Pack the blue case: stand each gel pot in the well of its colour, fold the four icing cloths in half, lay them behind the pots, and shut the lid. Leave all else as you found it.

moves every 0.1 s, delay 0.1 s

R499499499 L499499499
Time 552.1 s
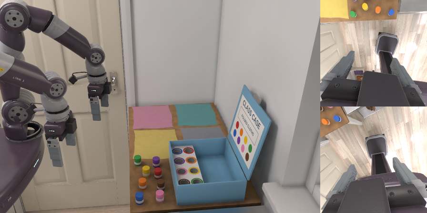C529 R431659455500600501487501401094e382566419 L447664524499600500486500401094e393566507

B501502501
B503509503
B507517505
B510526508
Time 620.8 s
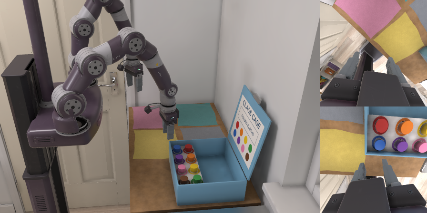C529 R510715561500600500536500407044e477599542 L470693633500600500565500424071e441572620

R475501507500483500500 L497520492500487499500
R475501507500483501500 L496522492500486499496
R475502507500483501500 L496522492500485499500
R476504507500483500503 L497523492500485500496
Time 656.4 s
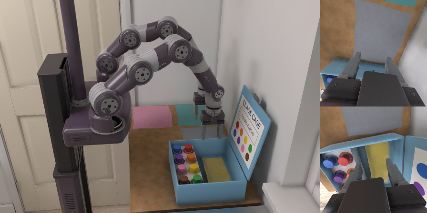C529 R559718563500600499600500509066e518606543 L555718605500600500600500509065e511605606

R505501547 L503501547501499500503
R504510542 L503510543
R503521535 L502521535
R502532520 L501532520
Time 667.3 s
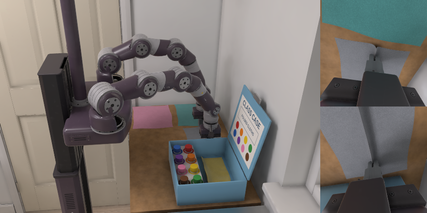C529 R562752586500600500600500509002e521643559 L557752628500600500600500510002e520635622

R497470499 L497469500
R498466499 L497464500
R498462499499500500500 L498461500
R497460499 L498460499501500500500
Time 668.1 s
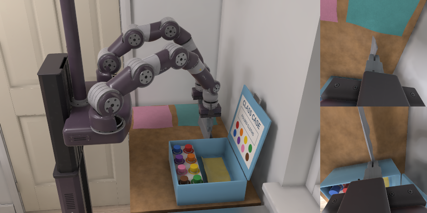C529 R560722586502600501600497509002e516617557 L556722628503600500600497509002e512609621

R498460498500500497500 L498459499500500497500
R499460496500500496500 L498460497501500497500
R499462493500500496500 L499462493501500497500
R500469482500500496500 L501469482500500496500
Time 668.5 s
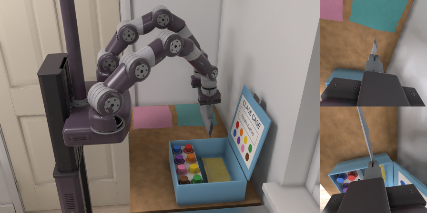C529 R560705586508600501599492509002e510604554 L555705628508600501599492509002e504596620

R503479470500500496500 L503478470500500496500
R504489463500500497500 L505488462501500496500
R505496460500500497500 L506496459500500496500
R505500459500500497500 L505500459500500496500
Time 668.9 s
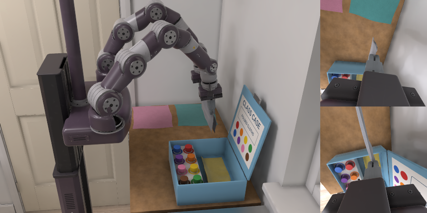C529 R561695575514599502599486510002e507594547 L556695617514599502599486509002e498589613

R504499460500500496500 L505500459500500497500
R503499460499501496500 L505499459500500497500
R503499460499501497500 L504499459500500496500
R504499460500500497500 L505500459499501496500
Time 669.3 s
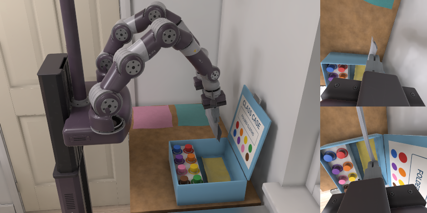C529 R564695558519598502598481509002e507590537 L559695600518598503598482509002e498590604

R504499460500500496500 L505500459499501496500
R504500460500500496500 L505500459500500496500
R504499461499500497500 L505500459500500496500
R504499461499500497500 L505500460500500496500
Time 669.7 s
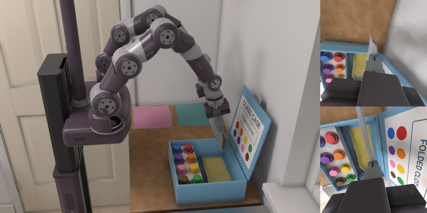C529 R566695541524597503597476509002e507587528 L562695583523597503597476509002e498592595

R504499461500500496500 L505499460500500496500
R504499461500500496500e504498478 L505500460499500496500e501507488
R505502463500500496500e503498488 L505502462499500496500e504510479
R506514472500500496500 L506514472500500496500
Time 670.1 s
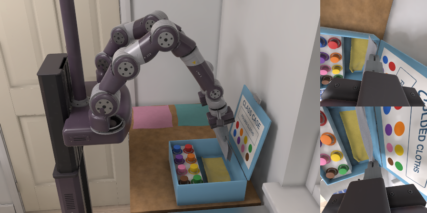C529 R569695523529596503595471509002e507586519 L564696565528596503595471509002e499595586

R508527484500500496500 L508527483500500495500
R509534495500500495500 L509535494500501495500
R509536501500500495500 L509537500500501495500
R507534502500501495500 L508535502500500495500
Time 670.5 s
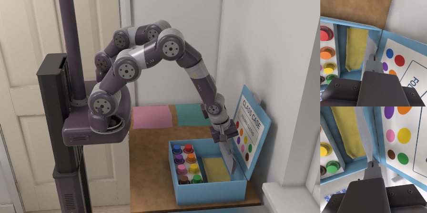C529 R573705515534594504594466509002e513594514 L568706557534594504594466509002e503604579

R506531503500500495500 L506531502500500495500
R504527503500500496500 L504527502500500496500
R504523503501500497500 L504524502500500497500
R504518503501500497500 L504520502500500497500
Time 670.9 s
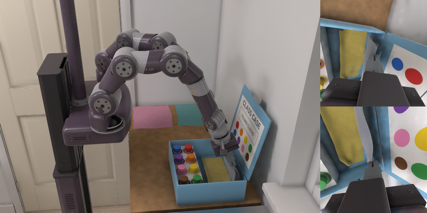C529 R576720515539592503592461509002e514608514 L571720557539592504592461509002e506615577

R503514503 L504515502
R501510503 L502510502500500498500
R500506502500500499500 L500506502
R500502501 L499502501
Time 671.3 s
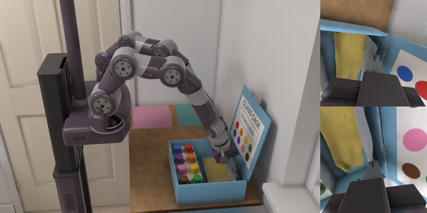C529 R578727515541591504591459508002e513617514 L573727557542591504590458509002e508622577

hold
hold
hold
hold
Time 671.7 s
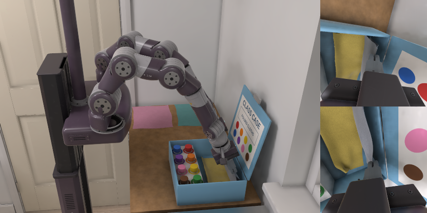C529 R578728515542591504590458508002e513618514 L573728557542591505590458509002e508623576

hold
hold
hold
hold
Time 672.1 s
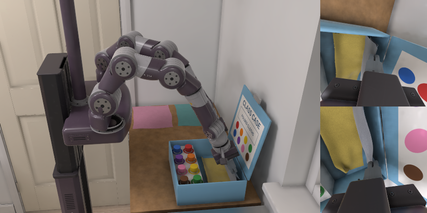C529 R578728515542591504590458508002e513618514 L573728557542591504590458509002e508623576

hold
hold
hold
R498501501 L498502501
R497505501500500501500 L497505501500500502500
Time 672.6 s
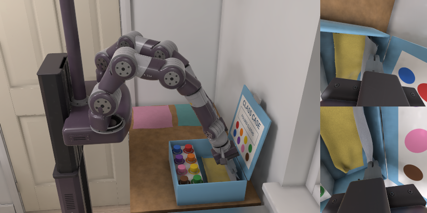C529 R578728515542591504590458508002e513618514 L573728557542591504590458509002e508623576

R496508501499500503500 L495509500499500503500
R494511500499500505500 L494512500499500504500
R491511500499500506500 L491511501499500506500
R488510500499500507500 L487510501499500508500
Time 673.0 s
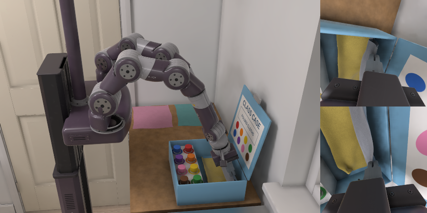C529 R576732515537593503593463509002e517619514 L571732557537593504592463509002e509625576

R485509500499500508500 L485509500499501508500
R484509500500500508500 L485509499499501508500
R484509500500500508500 L485510499499500508500
R485509499499500508500 L485510500499500508500
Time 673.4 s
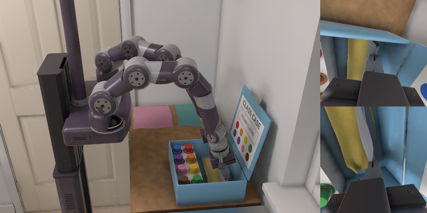C529 R571736515526597503596474509002e524617514 L566736556526597503596474509002e511626576

R485509499499500508500 L485509500499500508500
R486509499499500508500 L485510500499500509500
R486509499499500508500 L485510500499500509500
R485509499499500508500 L486510500499500509500
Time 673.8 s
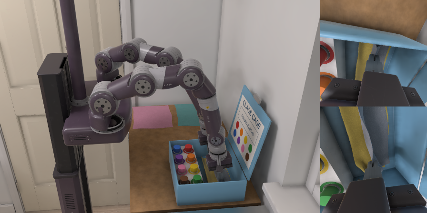C529 R565741514514599502599486509002e529619514 L560741556514599502599486509002e512629575

R486509499499500508500 L487509500499500508500
R488508500499500507500 L487508500499500507500
R491505500499500506500 L490505500499500505500
R494503500 L493503500499500503500
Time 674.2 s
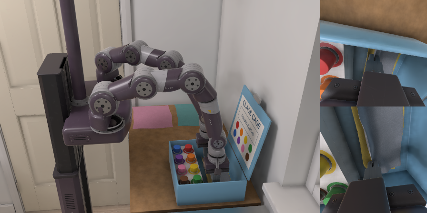C529 R559745514503600500600497509002e530623514 L555745556502600501600498509002e513633575

R497501501500500501500 L496501500500500502500
R498500501500500501500 L498500501
hold
hold
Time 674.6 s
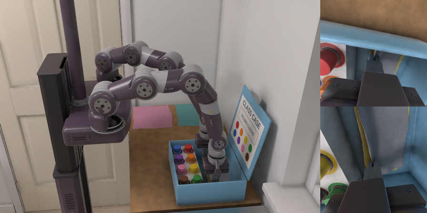C529 R559746513500600500600500509002e530624514 L554746555500600500600500509002e514634575

R497499501500500500512 L497499501500500500512
R494499501500500500520 L495499501500500500520
R493498500 L493499500
R494497500 L493498500
